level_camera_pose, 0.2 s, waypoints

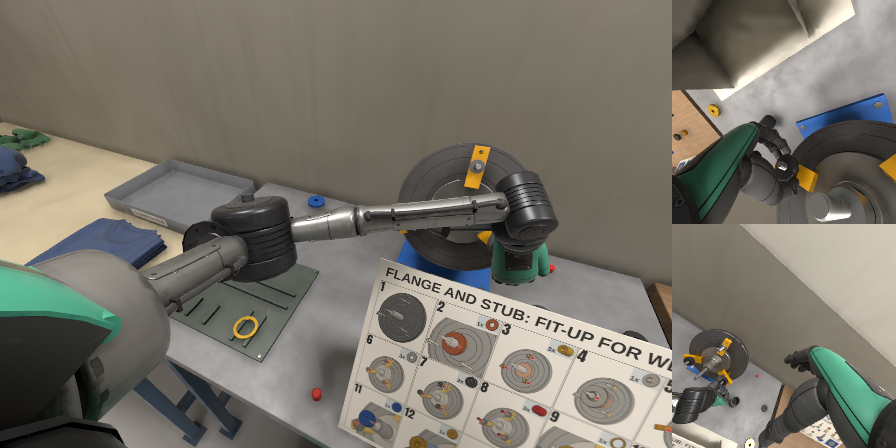R 336 -28 266, 0 100 0, 43 0 90, 96, tips 15 -12 123, 21 106 124, 4 106 125, -13 107 122, -28 104 102. L 299 389 378, 38 46 81, -17 -82 55, 34, tips 16 -22 124, 23 -70 125, 6 -72 125, -10 -40 64, -22 -39 58. Base. Head 26 39. Camera 566, -1 65 76, 100 1 0
R584493316500600500543500590096t500500500i500500500m500500500r500500500l500500500 L575597344538546581483418555034t500500500i500500500m500500500r500500500l500500500 B500500500 E500500

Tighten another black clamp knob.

L575597344537546581525411539017t500476492i499510497m500511496r500500497l501500498
